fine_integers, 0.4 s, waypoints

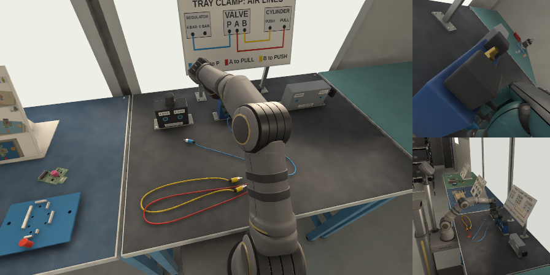R 541 -61 57, -5 -1 -100, -8 -100 1, 6, tips 11 28 104, 18 48 106, 3 47 106. Base. Head -12 49. Camera 15 142 555, 64 -14 -75, -21 -98 0
54096,-6085,5680,31295,-1323,-722,630,1110,2825,10443,1753,4763,10612,306,4667,10556,0,0,0,-2085,8537

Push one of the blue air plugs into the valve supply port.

54787,-5941,5764,31278,-1730,-715,0,1454,4503,9871,1671,3431,10086,354,4198,10344,11,-2,1,-2079,8538
